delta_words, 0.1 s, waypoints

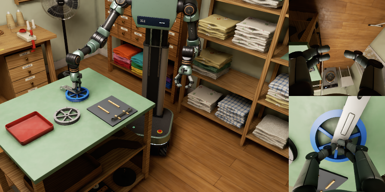R -422 1035 1583, 0 100 0, 15 0 99, 1, tips 0 -9 145, 12 9 146, -12 8 146. L 288 950 1522, -8 93 -37, 79 -17 -59, 32, tips 0 25 129, 12 -24 130, -12 -24 130. Base. Camera 1087, 2 56 83, 100 -4 0

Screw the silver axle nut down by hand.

R right 0 ccw 10 open 12t500493501i500506501m500506501 L right 1 tipaway 0 open 1t500500500i500499500m500499500 B500500500
